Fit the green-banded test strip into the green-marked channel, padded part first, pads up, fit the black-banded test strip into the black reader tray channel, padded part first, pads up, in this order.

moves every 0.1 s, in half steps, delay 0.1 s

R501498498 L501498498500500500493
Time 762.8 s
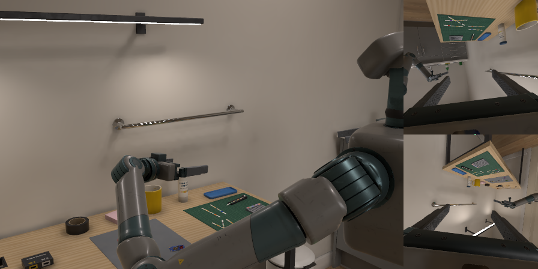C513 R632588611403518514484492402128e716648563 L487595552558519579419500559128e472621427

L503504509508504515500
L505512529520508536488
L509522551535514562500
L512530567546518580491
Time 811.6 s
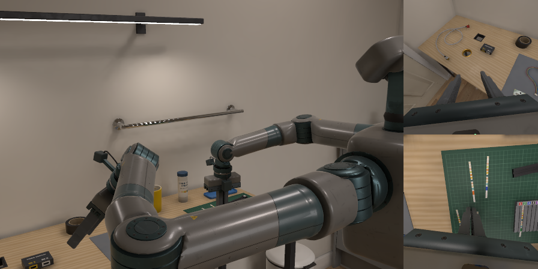C513 R517661591499600502592500538005e598580612 L420617474438577517526500597060e476577380

hold
R504502501508500502500
R504500499513500506500
R504500499520500509500
R504498499524500510500
R503498499528500511500
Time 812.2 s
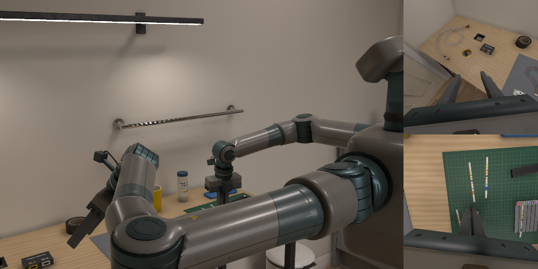C513 R517661591497600508592500538005e599579612 L420617474438577517526500597060e476577380

R502498501529500514500
R502498501531500514500
R503498499533500515500
R503498499536500513500
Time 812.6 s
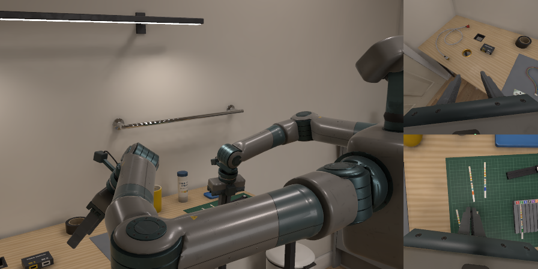C513 R517661591490597523592500538005e598577612 L420617474438577517526500597060e476577380

R503498497538500514500e472492483 Le499500504
R503498497539500517500
R505498497539500517500
R505498497541500517500
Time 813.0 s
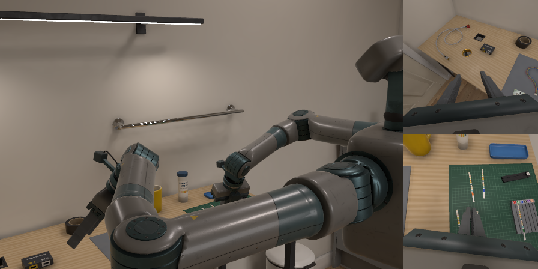C513 R517660590482589542592500538005e594575610 L420617474438577517526500597060e476577380

R503498497541500517500
R503498497543500518500e451512463
R501498496543500518500
R501498496541500517500
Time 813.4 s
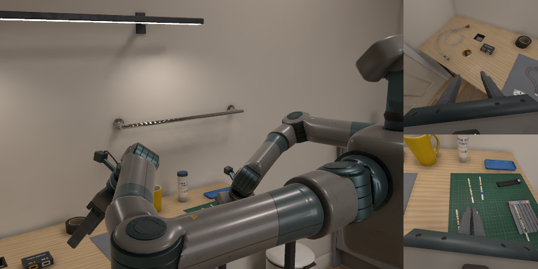C513 R517659590474575561592500538005e588576606 L420617474438577517526500597060e476577380

R503500497535500515500
R503500497524500510500
R503500497513500506500
hold
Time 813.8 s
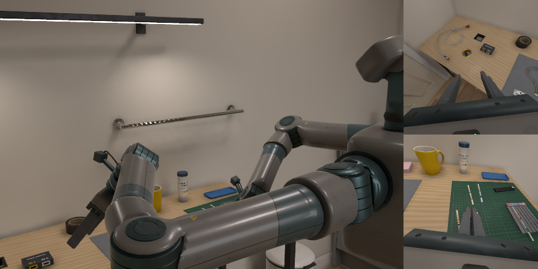C513 R517659590468557576592500539005e581580599 L420617474438577517526500597060e476577380

hold
hold
R502502501500500500505
hold
hold
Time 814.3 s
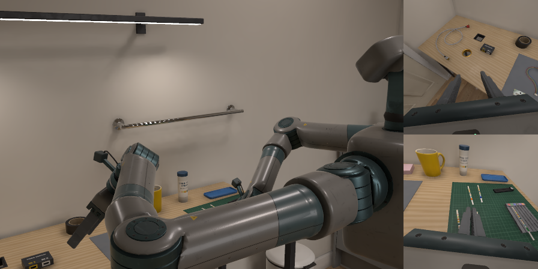C513 R517659589468555577592500539005e580580599 L420617474438577517526500597060e476577380

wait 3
R504498501
R504492501
R504488501
R502482501
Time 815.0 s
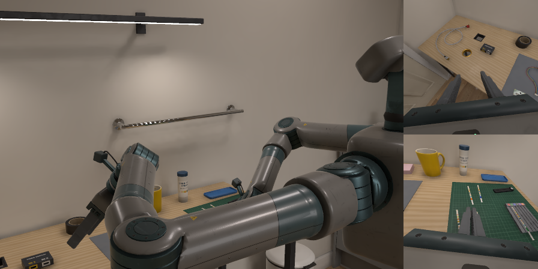C513 R517659589468556577592500539005e581580599 L420617474438577517526500597060e476577380

R503478499498500499500
R503476497
R503474497
R504472495498500499500e500480500
